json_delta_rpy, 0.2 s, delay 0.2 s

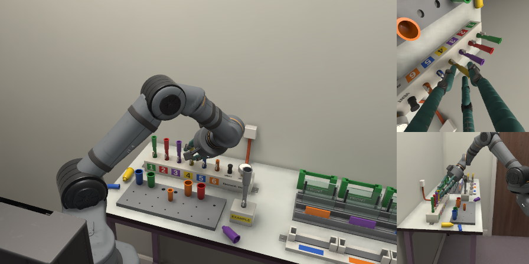R 635 -46 938, 53 53 -66, -37 85 38, 34. Base. Camera -390 -394 1641, 82 27 -50, 32 -95 2

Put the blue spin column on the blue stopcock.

{"arm": {"position": {"x": -6.0, "y": -6.2, "z": 7.7}, "rotation": {"roll": -0.1, "pitch": 0.2, "yaw": 0.0}, "grip": 0.24}}
